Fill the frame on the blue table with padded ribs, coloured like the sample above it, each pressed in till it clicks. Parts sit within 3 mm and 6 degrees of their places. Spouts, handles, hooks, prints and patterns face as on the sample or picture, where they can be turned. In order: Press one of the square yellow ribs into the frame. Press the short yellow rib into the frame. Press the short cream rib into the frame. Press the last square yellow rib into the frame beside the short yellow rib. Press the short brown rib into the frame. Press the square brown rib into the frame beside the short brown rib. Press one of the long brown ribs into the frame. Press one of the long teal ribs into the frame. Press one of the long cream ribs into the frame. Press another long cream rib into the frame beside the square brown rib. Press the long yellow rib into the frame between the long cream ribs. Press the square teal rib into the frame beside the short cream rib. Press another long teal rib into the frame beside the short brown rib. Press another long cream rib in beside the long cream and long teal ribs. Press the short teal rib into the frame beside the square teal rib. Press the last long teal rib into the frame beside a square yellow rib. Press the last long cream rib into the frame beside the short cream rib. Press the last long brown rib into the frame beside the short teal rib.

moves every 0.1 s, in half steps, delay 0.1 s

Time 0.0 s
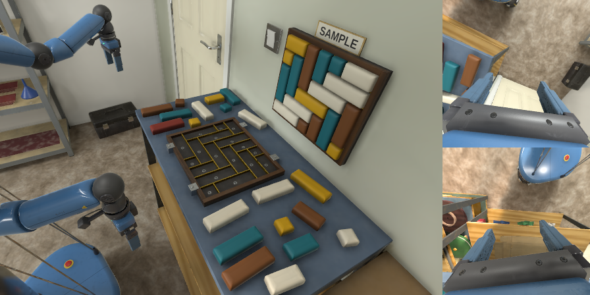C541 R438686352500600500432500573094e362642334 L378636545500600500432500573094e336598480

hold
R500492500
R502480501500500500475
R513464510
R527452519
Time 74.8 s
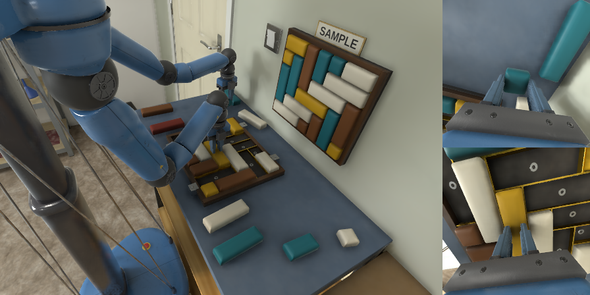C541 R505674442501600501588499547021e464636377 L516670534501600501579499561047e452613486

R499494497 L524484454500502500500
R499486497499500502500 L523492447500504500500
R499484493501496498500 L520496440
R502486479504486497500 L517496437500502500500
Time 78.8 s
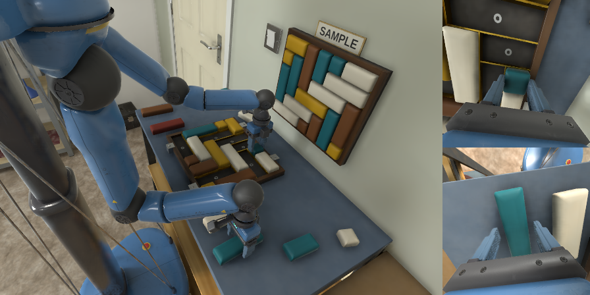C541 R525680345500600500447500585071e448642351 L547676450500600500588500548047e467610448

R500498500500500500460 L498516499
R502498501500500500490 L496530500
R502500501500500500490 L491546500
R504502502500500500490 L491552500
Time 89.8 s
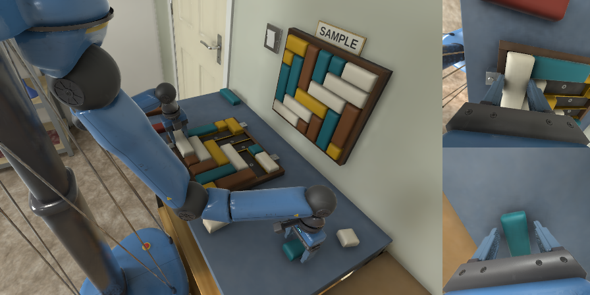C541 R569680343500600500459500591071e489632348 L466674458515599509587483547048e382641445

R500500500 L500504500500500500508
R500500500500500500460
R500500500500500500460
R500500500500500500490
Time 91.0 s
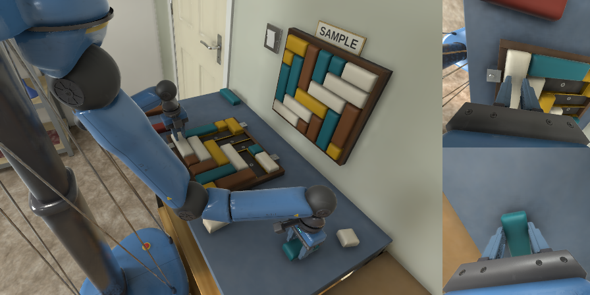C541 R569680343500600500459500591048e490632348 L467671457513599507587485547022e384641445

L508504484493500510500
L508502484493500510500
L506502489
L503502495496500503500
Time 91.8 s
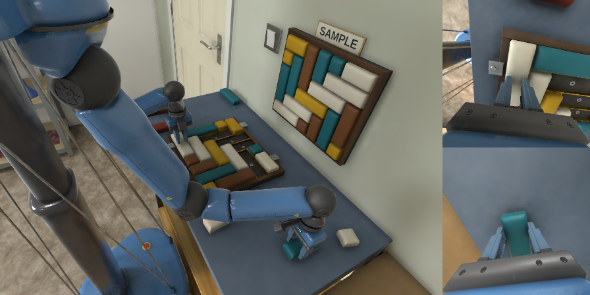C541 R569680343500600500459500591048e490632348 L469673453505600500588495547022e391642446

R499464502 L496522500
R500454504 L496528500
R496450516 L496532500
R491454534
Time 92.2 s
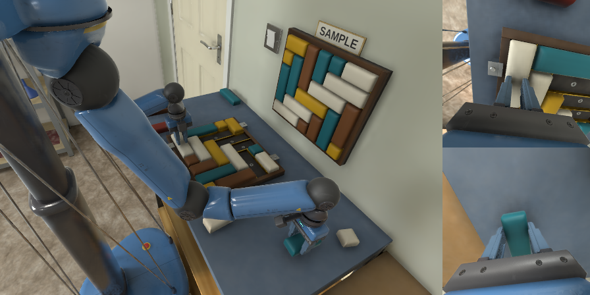C541 R568672344500600500459500591048e490631348 L469674453506600501588494547021e390642446

R486472553500498500500 L497514501
R481492567 L500496500
R477500574500498500500 L499488502
R475498575501498498500 L500486504499496497500
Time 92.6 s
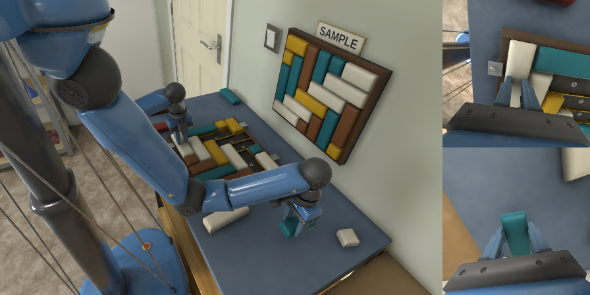C541 R564667358501600500458500591048e488633353 L469673454505600501588496547022e391642446

R472498576502498496500 L498484517500486496500
R472498576 L501484532499476493540
R474498576501498498500 L505490550498470495540
R474500576501498498500 L506496566499466497540
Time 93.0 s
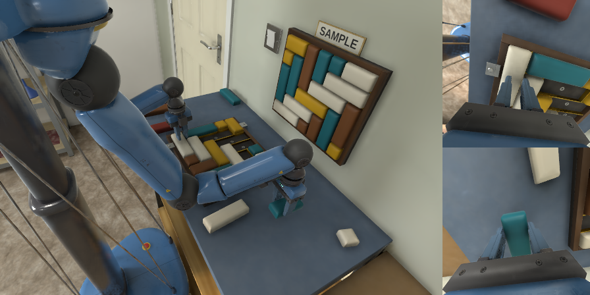C541 R559667373503600500457501590048e484635357 L469670459508600501581493559022e391642445

R475502577 L509500574500464500540
R475500577 L508502576500462500531
R474500576502498501500 L505500577498464499500
R474500576 L505498577498464499500
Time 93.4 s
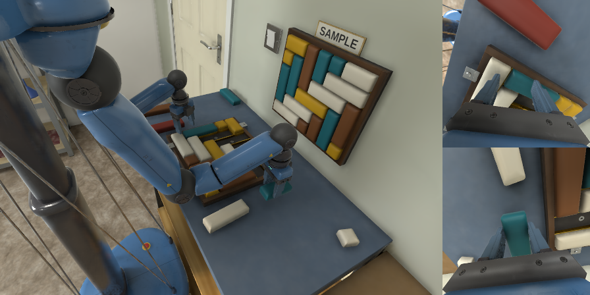C541 R553667390503600500456501590048e481635362 L471670475508600502561493579069e396642446

R474500576501498503500 L506498575500464500500
R475498577 L506500575499464502500
R475498577501498503500 L505502577499464502500
R476500576500498504500 L507502578499464502500
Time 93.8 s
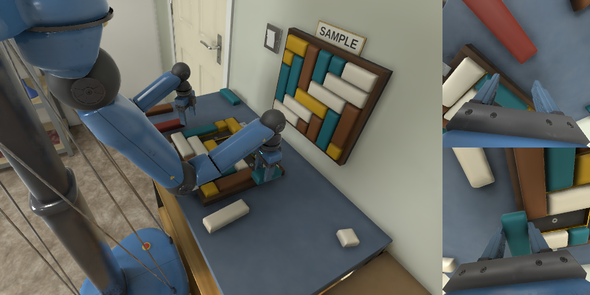C541 R547667407502600501455500589048e480634369 L472670492507600502538495593069e404642450

R476496576 L508500576499464502500
R474492576 L506498575498464504500
R474492576500498500500 L506498575498464504500
R474494576 L506498575498464504500
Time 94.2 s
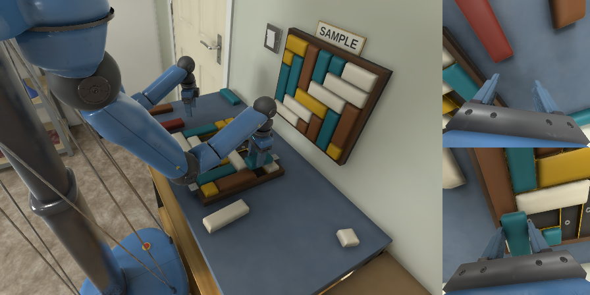C541 R541666426500600500454500589048e482631378 L473670511504600502507498600069e414640461

R474496576 L506496575495464504500
R474500576 L506494575495464504500
R475502577500498500500 L506486575498464504500
R475504575 L506478575501464503500
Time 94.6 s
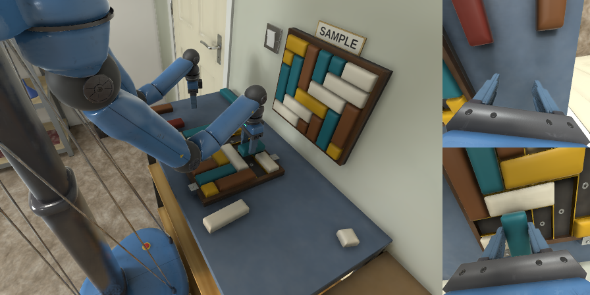C541 R536666443500600499453501588048e482627387 L475669528501600500479501598069e422635473

R477504565502498501500 L506480566502466501500
R481504553 L504484554500468500500
R488504536 L501490537500474500500
R493502519 L501494519502484501500
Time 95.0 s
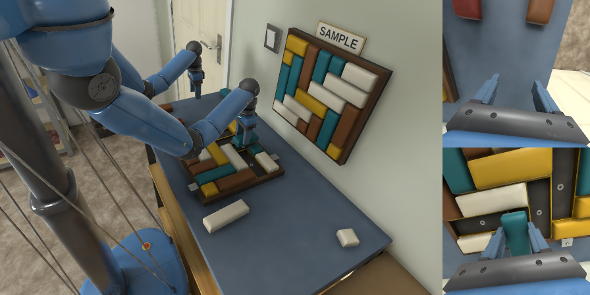C541 R532667455500600500453500588048e482624393 L476666540500600499458501591069e426631480

R496500507 L501498507
L500498500501498498500
hold
hold
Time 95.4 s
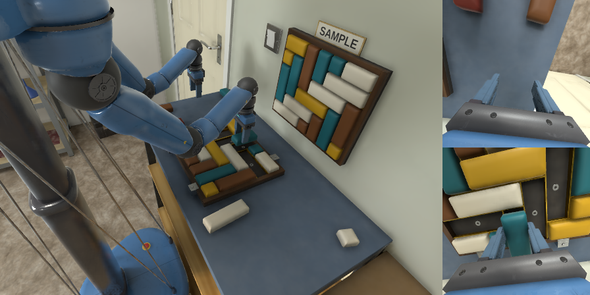C541 R531667456500600500453500588048e482623395 L476665541500600500454500589069e427630482

R501508498 L500500500
R501516498498498499500
R501524498
R502528501501500498500
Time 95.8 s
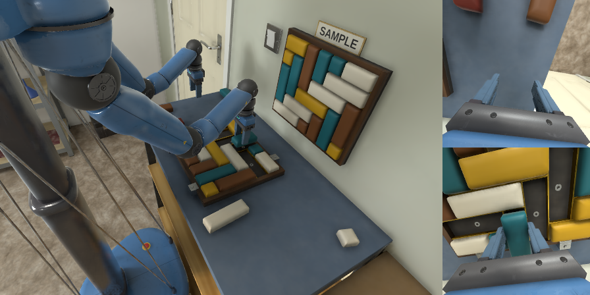C541 R531670456500600499452501588048e482623394 L476665541500600500454500589069e427630482

R501526498
R499522497
R500516500
R500514500
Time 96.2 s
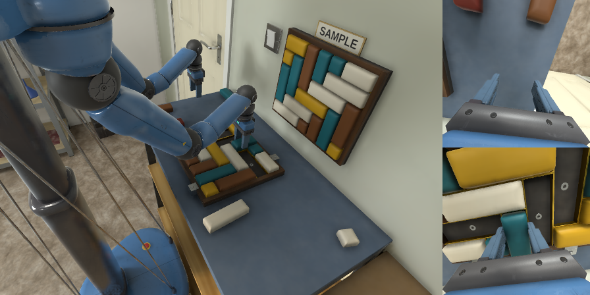C541 R531675456501600500452500588048e482624394 L476665541500600500454500589069e427630482

R498514499
R499516497
R498530495
R497544494
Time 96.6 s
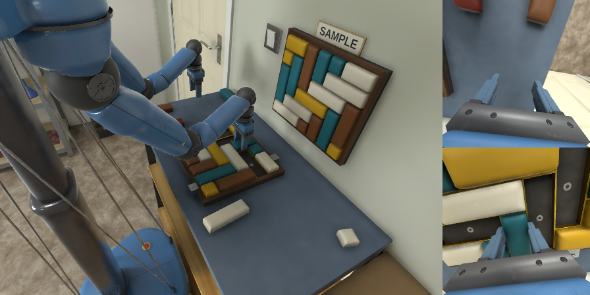C541 R531677456501600500452500588048e481624393 L475665541501600500454500589069e427630482

R496550491
R497550492499500502510
R498526495
R501504498
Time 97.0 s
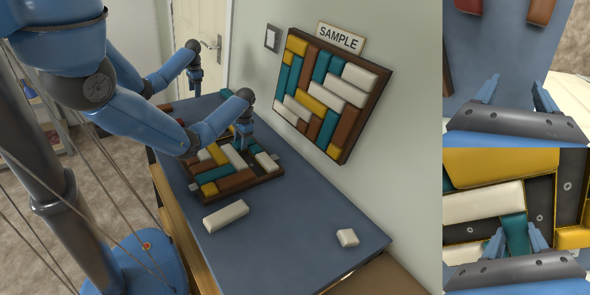C541 R531677456502600501452500588048e482624394 L475665540501600500454500589069e427630482

R501498498
hold
hold
R495494497
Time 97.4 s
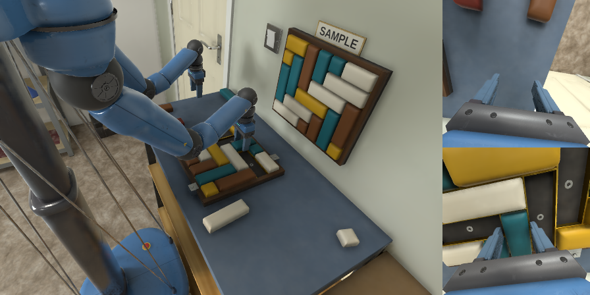C541 R532677456500600500452500588058e482624393 L476665541500600500454500589069e427630482

hold
hold
hold
hold
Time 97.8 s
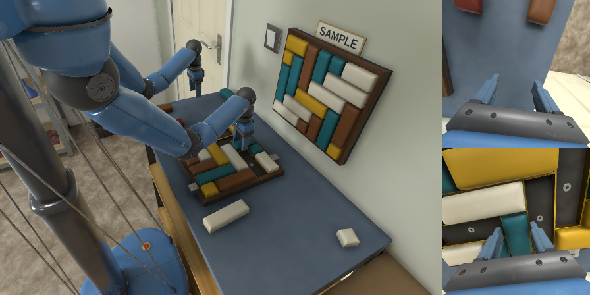C541 R531677456500600500452500588058e481624393 L475665541500600500454500589069e427630482

hold
R498492499 L502496501500506500503
R498486499 L508494502500512500500
R503474495 L518488505500522500500
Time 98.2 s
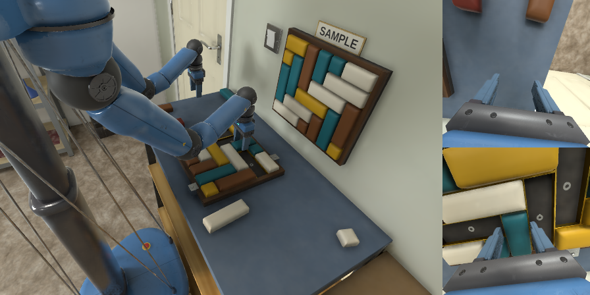C541 R531676456500600500452500588058e482624393 L476665541500600500457500590069e427630482

R510464485499500497511 L528484508503530499500
R521458464498500495500 L537480511503532499503
R531458444499500493500 L542476511501534498500
R541460426502500492500 L542474511500534500500
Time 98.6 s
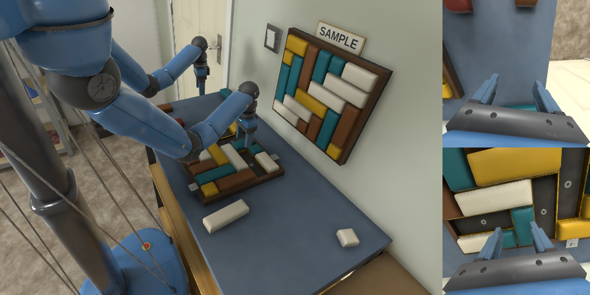C541 R536667449504600500452502588069e482626390 L484661544501600501481499598072e433625486

R546462416502500492500 L540474510501534498500
R548464412499500493500 L542474511501534498500
R548466412499500493500 L541474512503534499500
R550468413500500491500 L541474512503532499500
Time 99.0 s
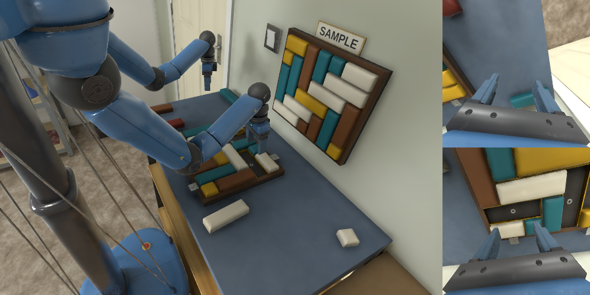C541 R545660432509600501452503588069e483629383 L492656546502600501504499600072e438621489

R550472413500502491500 L541476512501532498500
R550474413500502491500 L541476512501534498500
R550478413500500491500 L541476512503534499500
R548478412500500491500 L542474511503534499500
